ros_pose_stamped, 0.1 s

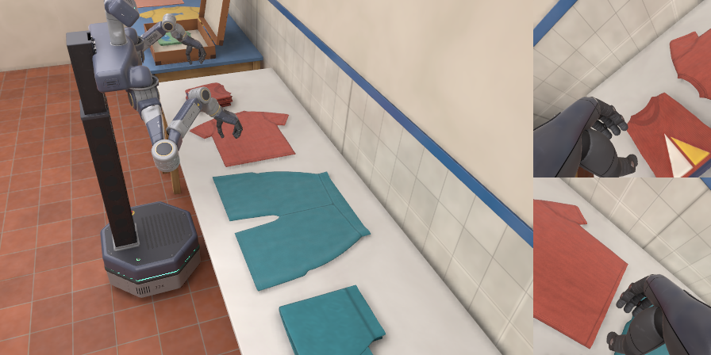R 401 -258 154, 0 0 -100, 100 0 0, 37, tips 15 20 125, 21 72 126, 4 73 125, -12 73 122, -28 75 109. L 401 352 225, 0 0 -100, -100 0 0, 37, tips 15 -20 124, 21 -72 126, 4 -72 125, -12 -73 122, -27 -75 109. Base. Camera -13 -1881 1226, 27 74 -62, 94 -33 1
right_pose: {position: {x: 0.4013, y: -0.2577, z: 0.1536}, orientation: {x: -0.708, y: -0.706, z: 0.000, w: 0.001}}
right_gripper: {position: 0.0373}
right_thumb: {thumb_x: 0.0151, thumb_y: 0.0198, thumb_z: 0.1245}
right_index: {index_x: 0.0210, index_y: 0.0718, index_z: 0.1257}
right_middle: {middle_x: 0.0041, middle_y: 0.0725, middle_z: 0.1254}
right_ring: {ring_x: -0.0124, ring_y: 0.0725, ring_z: 0.1218}
right_little: {little_x: -0.0275, little_y: 0.0752, little_z: 0.1095}
left_pose: {position: {x: 0.4011, y: 0.3524, z: 0.2247}, orientation: {x: 0.707, y: -0.707, z: -0.001, w: 0.002}}
left_gripper: {position: 0.0373}
left_thumb: {thumb_x: 0.0152, thumb_y: -0.0198, thumb_z: 0.1245}
left_index: {index_x: 0.0209, index_y: -0.0718, index_z: 0.1257}
left_middle: {middle_x: 0.0041, middle_y: -0.0724, middle_z: 0.1254}
left_ring: {ring_x: -0.0124, ring_y: -0.0727, ring_z: 0.1217}
left_little: {little_x: -0.0274, little_y: -0.0752, little_z: 0.1090}
base: {forward: 0.0000, left: 0.0000, turn_left: 0.000}

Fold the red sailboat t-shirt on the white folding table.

right_pose: {position: {x: 0.4014, y: -0.2575, z: 0.1441}, orientation: {x: -0.708, y: -0.706, z: 0.000, w: 0.001}}
right_gripper: {position: 0.0307}
right_thumb: {thumb_x: 0.0151, thumb_y: 0.0228, thumb_z: 0.1245}
right_index: {index_x: 0.0210, index_y: 0.0688, index_z: 0.1257}
right_middle: {middle_x: 0.0041, middle_y: 0.0685, middle_z: 0.1254}
right_ring: {ring_x: -0.0124, ring_y: 0.0695, ring_z: 0.1218}
right_little: {little_x: -0.0275, little_y: 0.0712, little_z: 0.1095}
left_pose: {position: {x: 0.4028, y: 0.3266, z: 0.2051}, orientation: {x: 0.707, y: -0.707, z: 0.000, w: 0.003}}
left_gripper: {position: 0.0307}
left_thumb: {thumb_x: 0.0152, thumb_y: -0.0228, thumb_z: 0.1245}
left_index: {index_x: 0.0209, index_y: -0.0688, index_z: 0.1257}
left_middle: {middle_x: 0.0041, middle_y: -0.0694, middle_z: 0.1254}
left_ring: {ring_x: -0.0124, ring_y: -0.0697, ring_z: 0.1217}
left_little: {little_x: -0.0274, little_y: -0.0712, little_z: 0.1090}
